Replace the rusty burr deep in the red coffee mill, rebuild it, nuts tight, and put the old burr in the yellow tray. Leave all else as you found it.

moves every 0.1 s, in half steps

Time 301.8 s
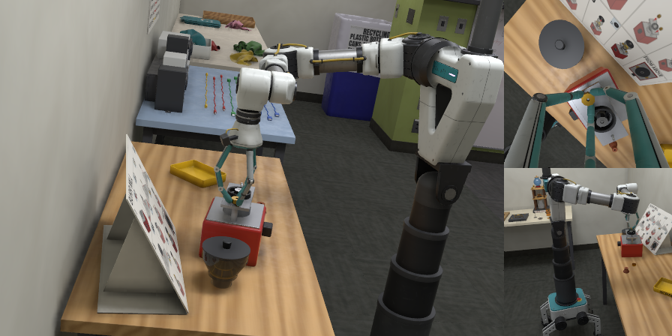C519 R513645617500600500459500591020t500484698i516502698m489514698e533572707

Rt501518494i470500490m515474490
R504496500i468500489m516472490
R504496500500502502500t501519493i468501488m515472489
Rt501519494i468502489m515471489
hold
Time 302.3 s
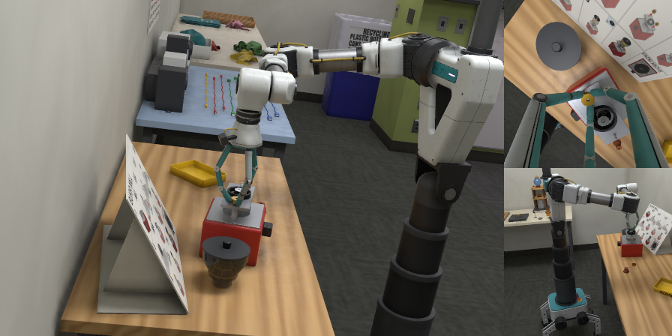C519 R513645617500600500463500593020t500484698i515503698m487513699e533572706

R504496502t501518494i468503489m515470489
Rt501514495i478496492m516484492
R504496502500498500500t500505499i492500498m505493498
R504496502500496500500t500499500i501500500m501502500
R504496502500494500500t500499500i501501500m500501500
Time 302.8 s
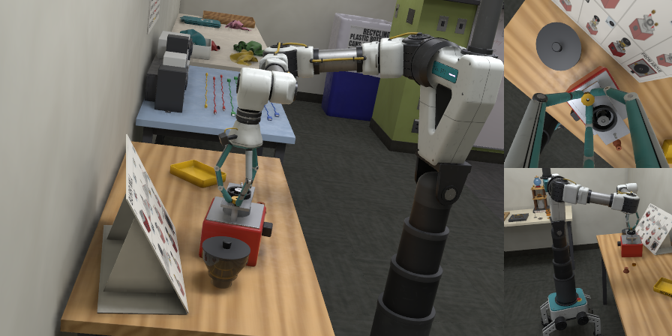C519 R513644617500600500462500593022t500483699i516503699m485512699e533572707

R504496500500488500500t500499500i501501500m499501500
R504492500500458500500t500499500i501502500m498501500
R504488498502424500500t500496500i504504500m496502500
R504488498502396500500t500495500i504506500m496500500
R504492498502382500500i502505500m496500500e496480498
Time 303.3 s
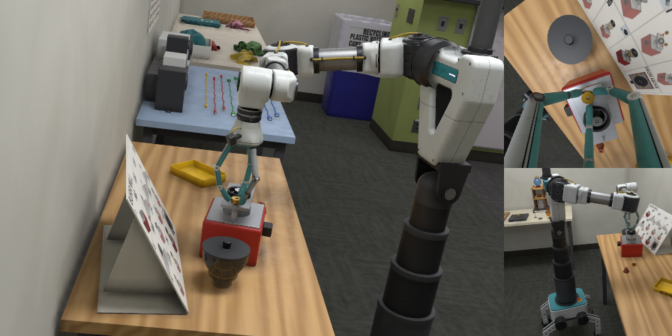C519 R513643617500600500435500576032t500478699i521508699m482513699e533570707

R502502498500376500500i500504500m498499500e496480500
R502506498500382498500
R502508500500412498500
R502504500
R502502500500478500500m498500501
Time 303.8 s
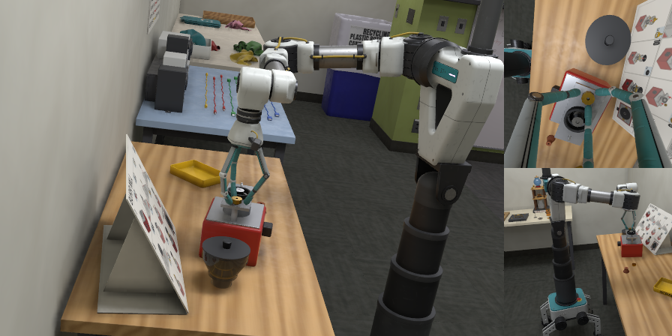C519 R513644617500600501402500517034t500476699i521511699m481512699e532567706

hold
hold
hold
Rt500502500i498499500m502498500
Rt500504500i496498500m504497500
Rt500504500
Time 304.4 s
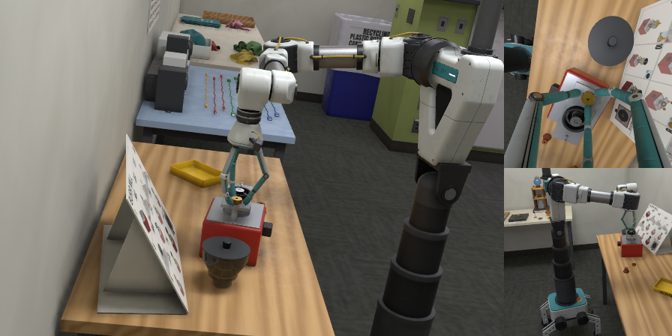C519 R513644617500600500401500514030t500478699i519511699m482510699e532568707

R502496498t500504500i496498500m504498500
Rt500504500i496498500m504498500
Rt500500501i500501500m504498500
Rt500507498i491495497m510495497
Rt500515494i481489492m519489491
R502498498500504500500t500516494i481489492m519489491
R502498498500528500500t500514495
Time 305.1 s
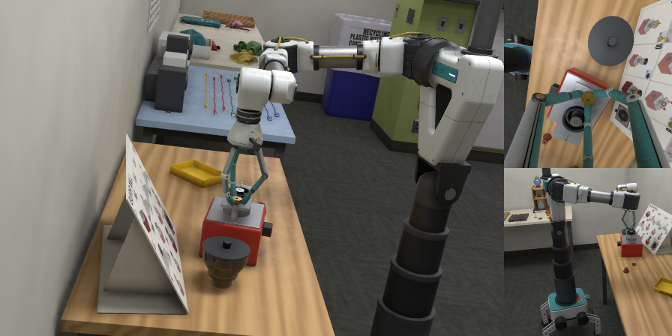C519 R513644617500600500401500515021t500483699i515508699m485508699e532568706

R502496498500556502500i482490493m519489492
R502496498500584502500t500514495i481490493m520489492
R502496498500598502500i480492493m519487492
R502496498500594500500t500515495i478494492m518484491e502510502
R502496498500580500500t500516495i474496491m519480490
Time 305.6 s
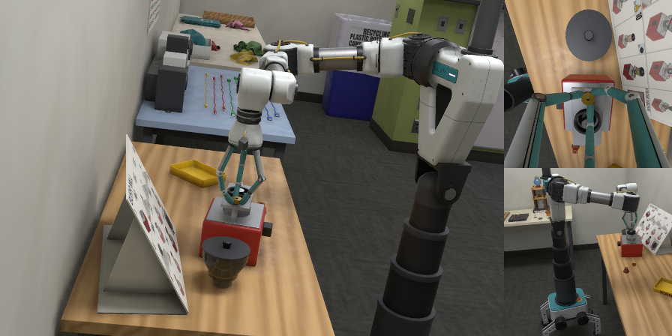C519 R513644617500600500420500560021t500484698i517503698m489513699e532570706

R502496498500554500500t500518493i470497489m520475488
Rt500519493i468499489m519472488
R502496500i467500489m517471488
Ri467501489m517470488
Ri467501489m516469488
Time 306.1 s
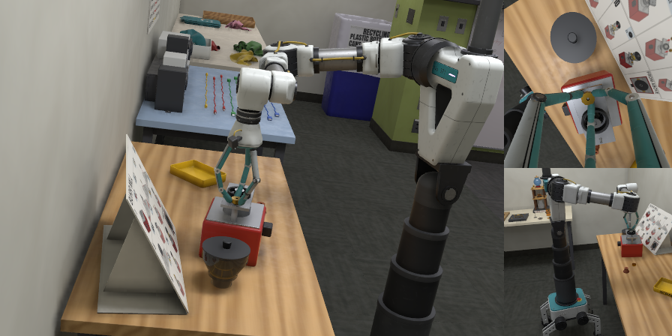C519 R513644617500600500435500576020t500483698i514508698m490513699e533570707

Ri471493489m515469488
Rt500515495i479493492m516482491
R504496498500500500500t500505499i493497498m505492498
R504496498500498500500t500499500i501499500m500501500
R504496498500496500500t500499500i501500500m499501500
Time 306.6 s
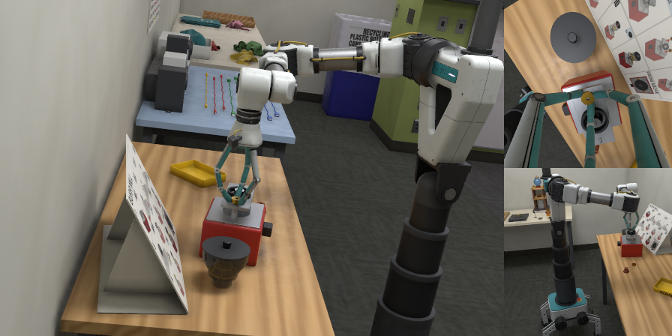C519 R513644617500600500435500576023t500482698i514510699m490513699e533570707

R502496498500490500500t500498500i501501500m498500500
R502492498500460500500t500498500i502501500m498500500
R502490498500424500500t500497500i502501500m497500500
R502490498500396500500t500499500e496478500
R502494498500382500500i502501500m496501500
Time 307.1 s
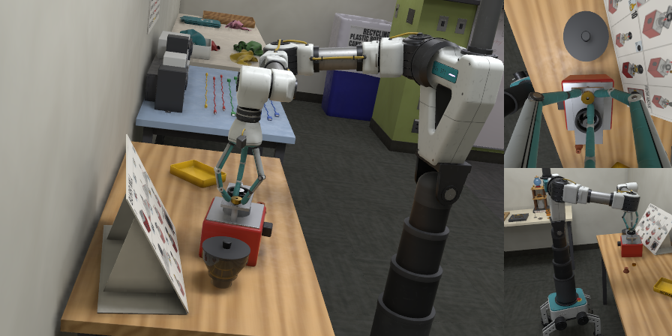C519 R513643617500600500415500552029t500478698i517512699m486515699e532569706

R502500498500378500500t500499500i503500500m495499500
R502506500500382500500t500498501i503500500m495498500
R502506500500412500500
R502504500500448500500m498499500
hold
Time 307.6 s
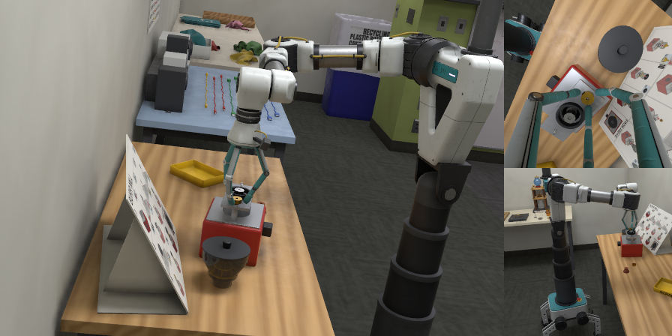C519 R513644617500600500401500486035t500476699i520512699m480513699e532567706

hold
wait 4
R504498498
R504500498
hold
hold
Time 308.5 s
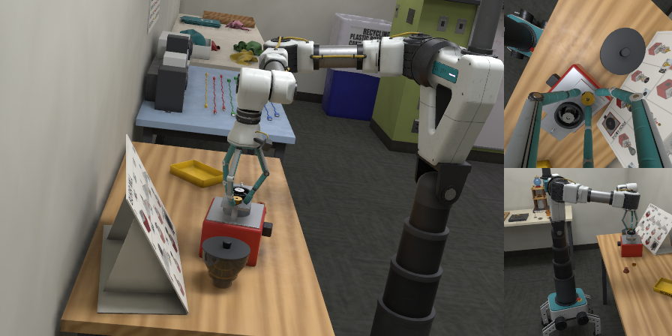C519 R513645617500600500401500483035t500476699i520512699m479513699e532567706

hold
Rt500503500i498499500m502498500
Rt500505500i497498500m504497500
Rt500505500i497498500
Rt500505500i497498500m504498500
Rt500505500i497498500m504498500
Rt500500499i497498500m499500500
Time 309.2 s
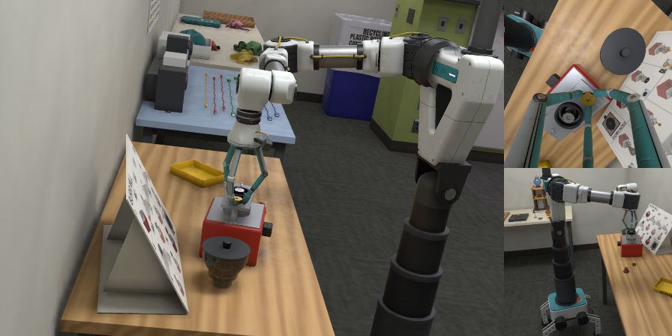C519 R513645617500600500401500483025t500482699i516509699m483510700e532567706

Rt500502499i499500500m501499499
Rt500510497i490494497m511493496
Rt500517495i482490493m520488493
Rt500517495i482489493m520488493
R502496498500504500500
R502496498500528500500i483489493m518488493
R502496498500554500500
R502498498500584502500e502508504
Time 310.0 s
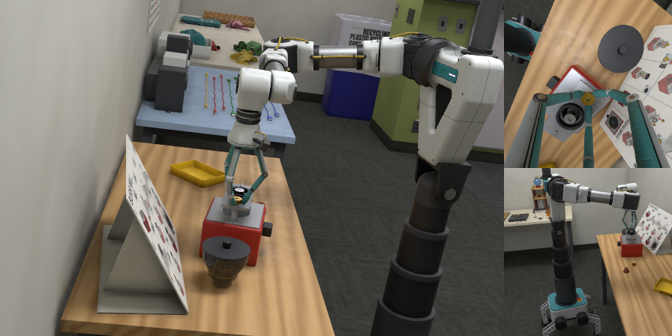C519 R513645617501600500400501494021t500484699i515508699m486511699e532568706

R502496498500598502500t500517494i480490492m517485492
R502496496500596502500t500519493i476491490m518481491
R502496496500582500500t500521492i471492489m517477490
R500498496500556500500t500523492i468494488m519477489
Rt500518494i475499492m517477491
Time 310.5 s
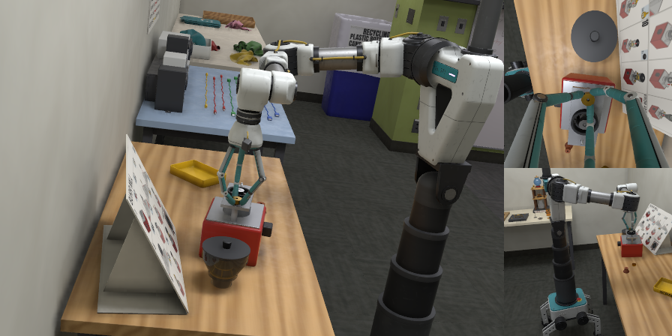C519 R513645617500600500413500549020t500485699i515502698m488513699e532570706

Rt500520493i473500491m519474489
Rt500521492i471500489m519471487
Ri470501489m519470487
Ri469502489m518470487
Rt500516495i480495493m518483492
R502496500t500505499i492501498m505492498
R500494500t500499500i500501500m500501500
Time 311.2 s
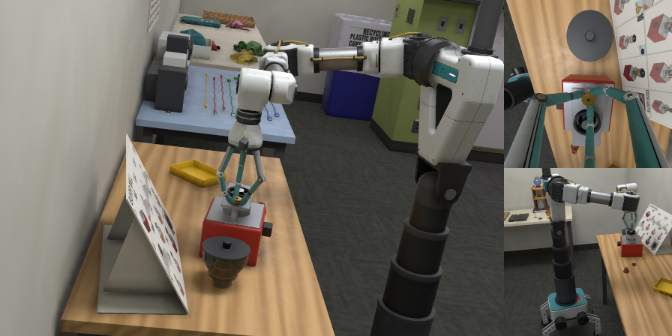C519 R513645617500600500415500553021t500484699i516501698m487513699e533570706

R500494500t500499500i501501500m499501500
Rt500499500i501502500m499501500
Rt500499500i501502500m498501500
Rt500496500i504505500m496501500
Rt500495500i503506501m495500500
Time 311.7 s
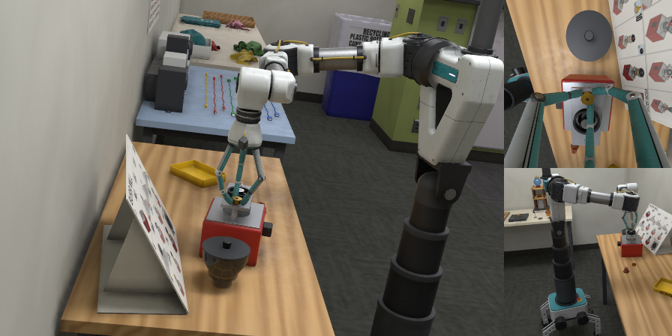C519 R513644617500600500415500553029t500479699i520505699m485514699e532570707

Ri502506501m495498500
R504496500t500497500i501505500m493498500
R504478506500496500500t500498500i502504500m491499501
R505460518500486500500m490500501
R508446558500458500500m490501501e504464558
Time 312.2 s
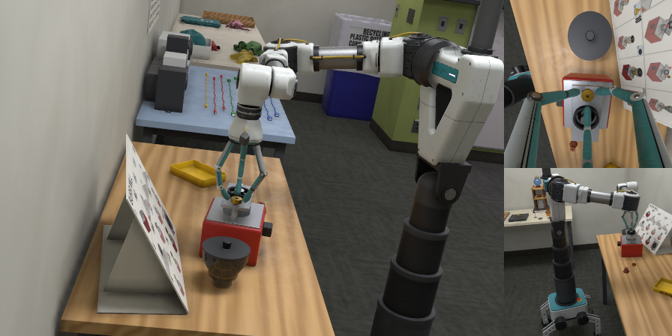C519 R513641618500600500413500550039t500475699i522512699m476512699e532569708

R511444597500426500500m498501500e515458597
R512450636500400500500m502501500e529458632
R513458657500384500500m504500500
R516476665502378500500m503500500
R516496665502374500500
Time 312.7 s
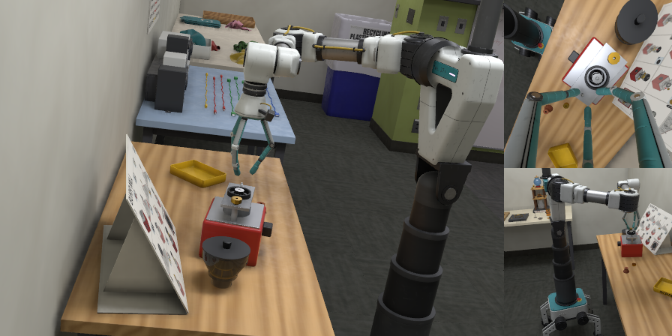C519 R515633645499600499401499484039t500475699i523512699m477513699e538562731

R515532655502368500500
R512568640502364498500e574510617
R512606617502364498500e566524590
R509630598502368500500e557530568
R510644582502372500500
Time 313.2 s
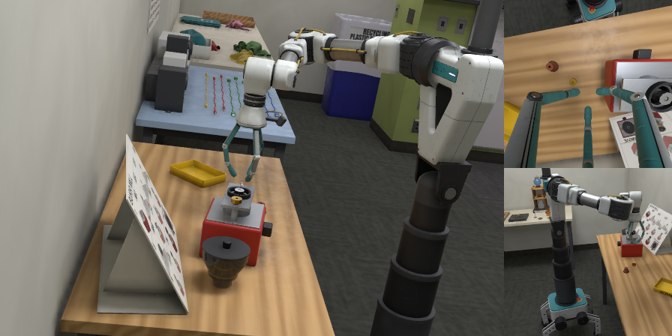C519 R516650671500600500451500413039t500475699i523512699m478513699e551564753

R509646572502378502500
R508632562500392502500
R508614554500408502500
R505584540500432500500
R504558526500456500500
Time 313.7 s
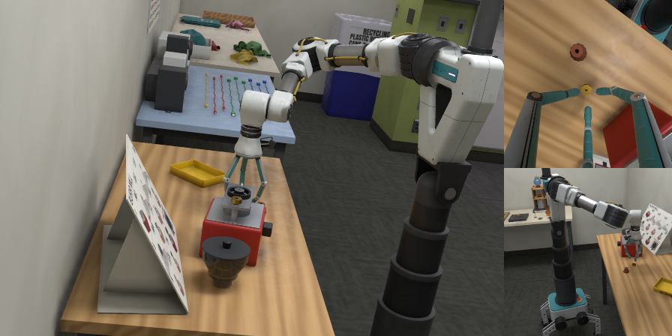C519 R517673682501600500513500401039t500475699i523512699m478513699e557571758

R503530512500476502500
hold
hold
hold
hold
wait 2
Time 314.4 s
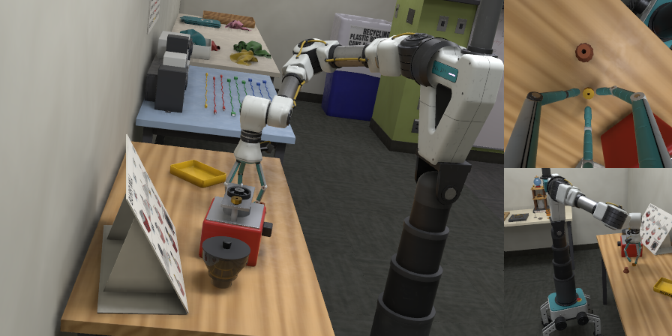C519 R517676683500600500520500402039t500475699i523512699m478513699e558572759

R502516498e500518500
R502534498
R502544498
R502536498
R502522498
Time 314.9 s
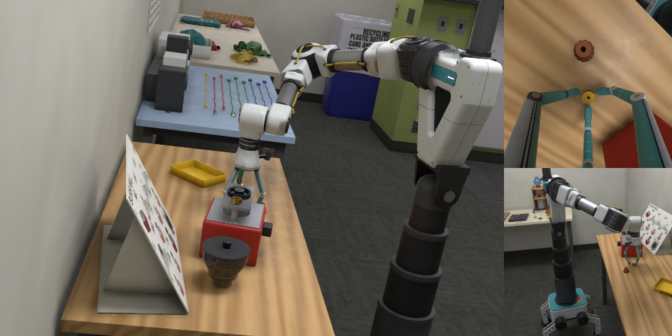C519 R517682683500600500520500402039t500475699i523512699m478513699e558576758

R504512498
R502504498500500500500
R502500498
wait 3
Rt500502500i498499500m502499500
Rt500504500i496498500m504498500
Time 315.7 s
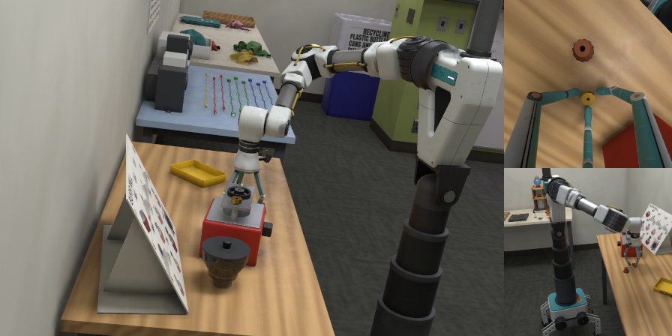C519 R517684683500600500520500402038t500475699i522512699m478513699e557577758

Rt500504500m504498500
Rt500504500i496498500m504498500
Rt500504500i496498500m504498500
Rt500504500i496498500m504498500
Rt500504500i496498500m504498500
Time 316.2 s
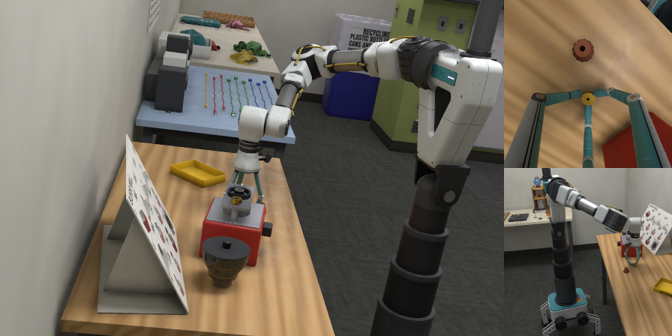C519 R517684683500600500520500402025t500482700i517509700m484509700e557577758

Rt500501500i498499500m501499500
Rt500507498i491495497m509495497
Rt500513495i483491493m516490493
R502494498500498500500t500516494i479488491m521488491
R502476496500488500500t500512496i483490494m517490493
R501450488500472500500t500509497i487493495m514491494
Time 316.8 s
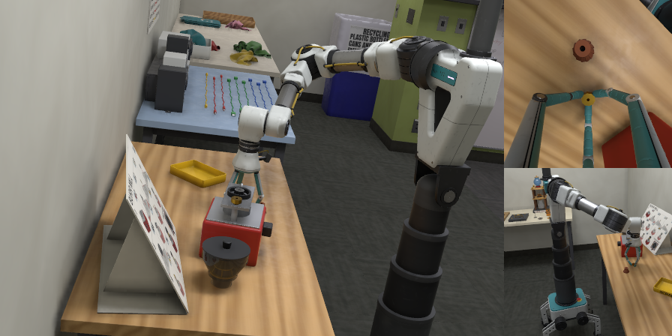C519 R517683683500600500522500402021t500484698i515508699m485509699e557576758

R500420476500438500500
R501398462500402500500i486493495
R499380452500374500500e475444488
R500372446502360500500t500510497i485492495m516491494
R500368444502354500500t500512496i483491494m518490493
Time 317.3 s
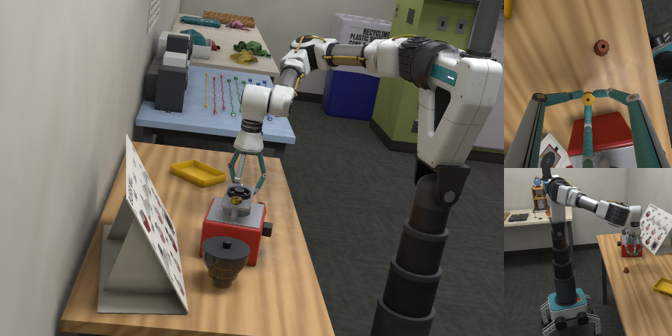C519 R517664676500600500574500433022t500483698i515509699m485509699e554568756

R500370442502350500500t500514496i481490493m520489492
R500376438500348498500t500514495i480489492m521488491
R499388430500348498500e463450457
R498412416500350498500e456456443
R497436402500354500500e451466429
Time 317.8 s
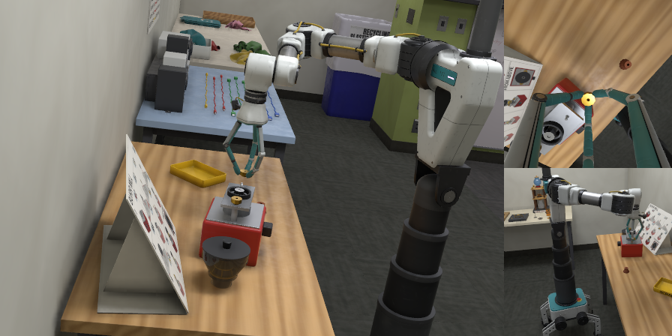C519 R516642663500600500596500528021t500484698i515508699m485509699e547558749

R497464400500368500500e450482419
R497486406500386500500e456496423
R499502432500414500500e470500444
R501510458500442500500e484508467
R503510482500468500500t500511497i483492494m518489493e495508490
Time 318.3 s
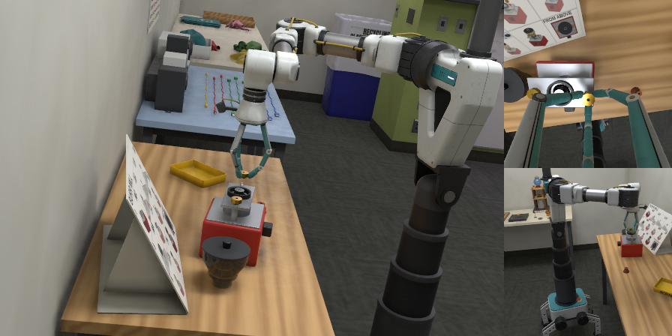C519 R515639648501600501553499585021t500484698i515508699m485509699e539556735

R503504492498484502500t500508498i486494495m514491494e500508498
R502500498e502502504
hold
R502498500500500500500
hold
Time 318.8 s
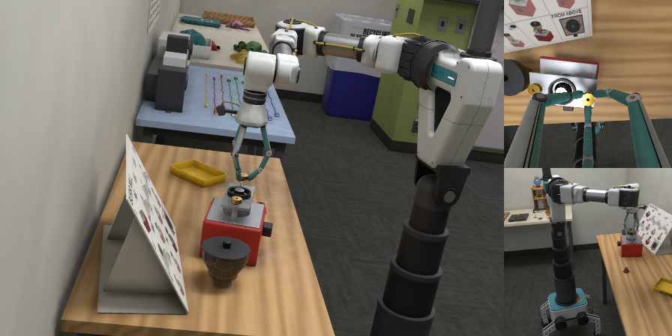C519 R515640647500600500547500588022t500483699i515509699m485509699e539556735

hold
hold
hold
R504504498
R504514500
R504520500
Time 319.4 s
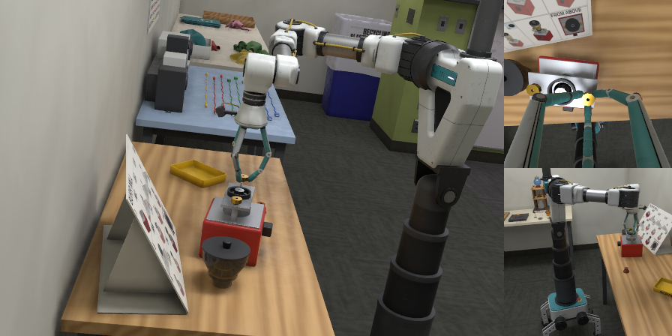C519 R515641647500600500547500588022t500483699i515509699m485509699e539557735

R502522500
Ri487493495m516492494
R504508498
hold
hold
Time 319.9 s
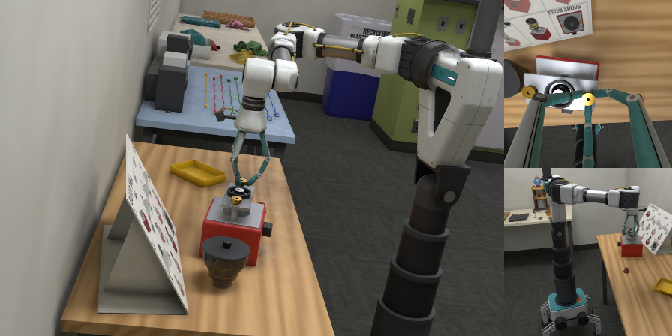C519 R515644647500600500547500588022t500483699i515508699m485509699e539558734

hold
Ri486494495m515492495
R504498498500508500500t500511497i484493494m517491494
R504498498500550500500t500513496i482491493m519490493
R504498500500598500500t500514495i479490492m521488492
R504498500500638500500i479491492m520488492e502510502
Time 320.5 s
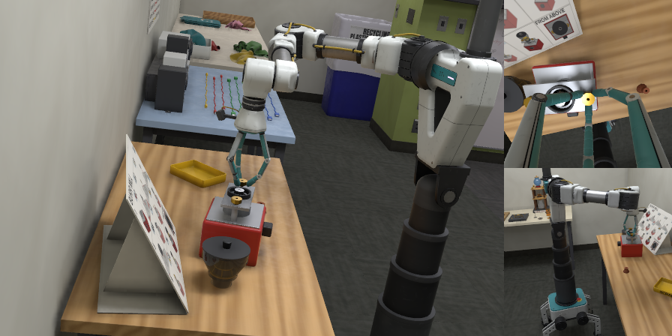C519 R515644647500600500571500571021t500483698i516507699m486509699e539559734

R502498500500656500500i478492492m519487492
R504498498500664500500
R504498498500666500500e502510502
R504498498500668500500
R504496498502668500500
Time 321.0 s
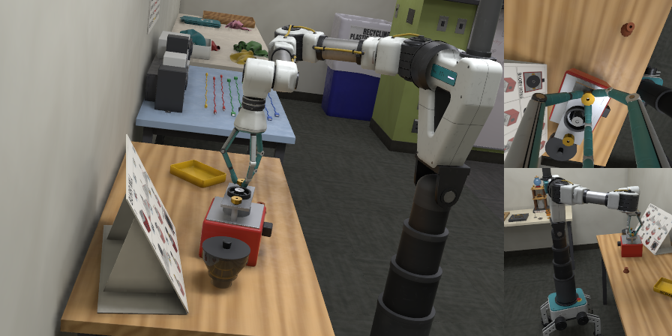C519 R516644647500600500595500469021t500483698i515507699m486509699e539561735

R504496498502668500500
R504498498500666500500e502510502
R502498498500666502500i479493492
R502498498500666502500
R502498498500668500500
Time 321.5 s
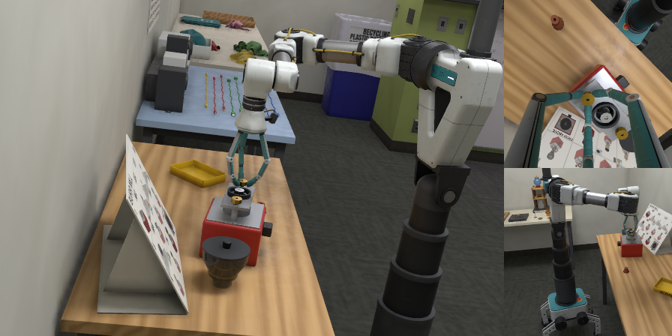C519 R516644647500600500514500401021t500483698i515508699m485509699e539563735

R502498496500668500500e502512502
R502498498500668500500
R502496498500668500500
R502498498500668500500e504512504
R502498498500666500500
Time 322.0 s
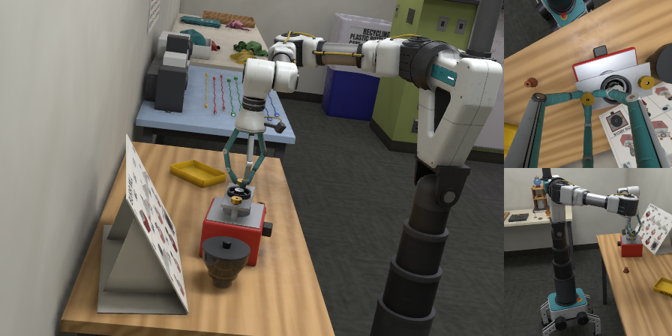C519 R516644647500600500417500445021t500483698i515508699m485509699e540566735

R502498498500666500500
R502498498500666500500e504514504
R502498498500668500500
R502498500500668500500
R502498500502668500500e504514504
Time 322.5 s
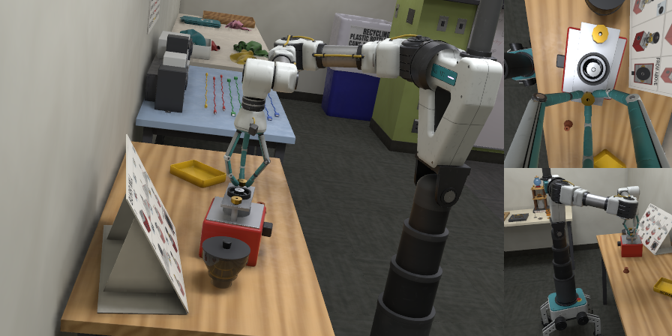C519 R515644647500600500414500551021t500484698i515508699m485509699e540569735

R502498500502658500500
R502498500502618500500
hold
R504498500500530502500t500508498i486496495m514491494
Rm514490494
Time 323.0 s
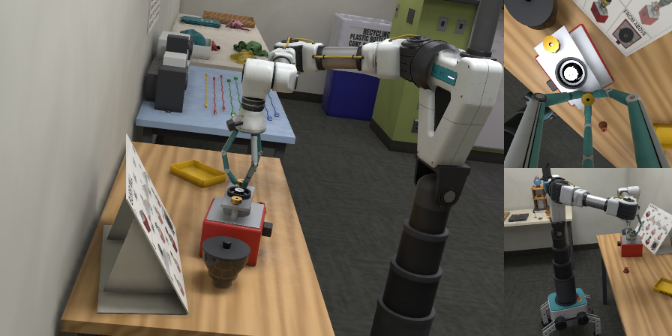C519 R515644647500600500460500592022t500483698i515509699m485509699e540571735

Rm515490494
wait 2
R502498498500498500500t500507498i489497497m511493496
R502498498500496500500t500502500i496499499m504498499
R502498498500494500500t500499500i501500500m499500500
R502496498500486500500t500499500i501501500m499500500
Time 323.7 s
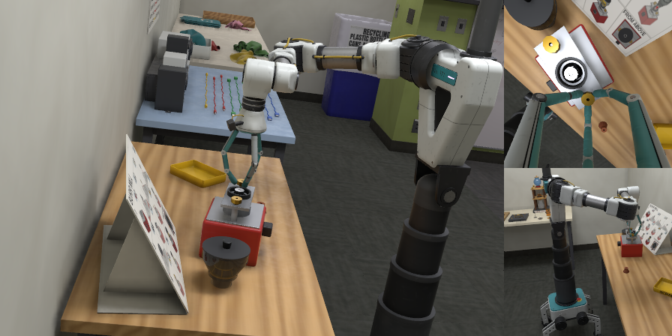C519 R515644647500600500460500591024t500482699i516509699m484509699e541571735

R502492500500446500500t500498500i502501500m499501500
R502486500500402500500t500498500i502501500m498501500e498482504
R502484500500364500500t500497500i502501500m498502500e498478506
R504486498500346500500e498478506
R504492498500340500500i501501500m498501500e498482502
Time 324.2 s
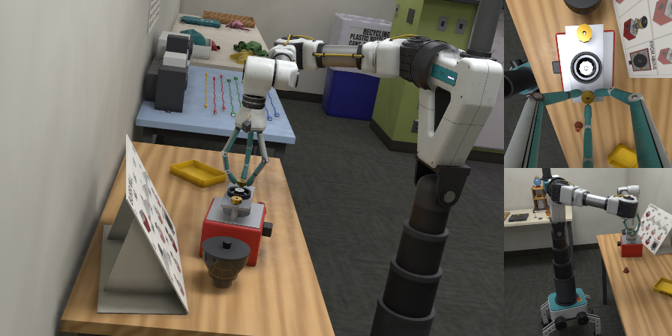C519 R515642647500600500414500551031t500478699i519511699m481511699e540568735

R502494498500338500500t500499500i502501500e498484500
R502498498500338500500t500498500
R502496498500336500500
R504498498500336500500m499501500
R504498500500336500500e500486504
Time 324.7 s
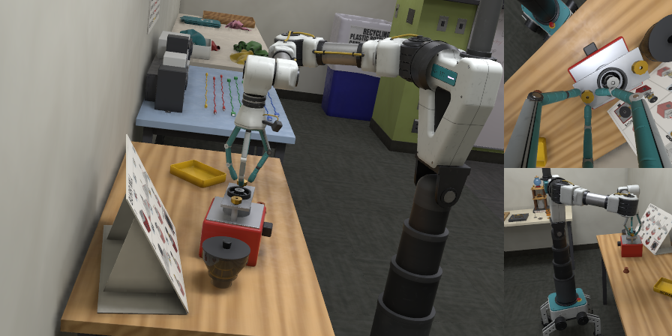C519 R515642647500600500415500447035t500476699i520512699m480512699e540566735

R504498500502338500500
R502498498500338500500
R502496498500338500500
R502498498500336500500e500488504
R502498500500336500500
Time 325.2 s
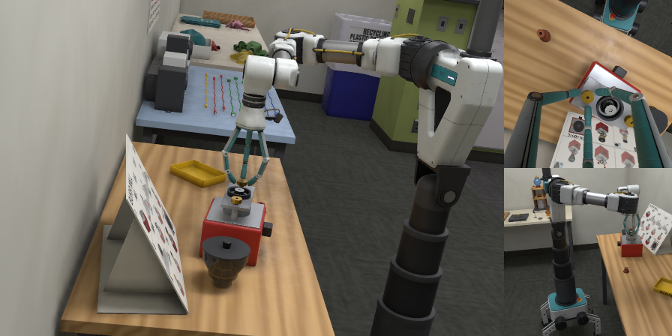C519 R515642647500600500508500400035t500476699i521512699m479512699e539563735

R502498498500336500500
R502498498500336500500
R502498498500338500500e500490502
R504498498500338500500
R504496498500338500500
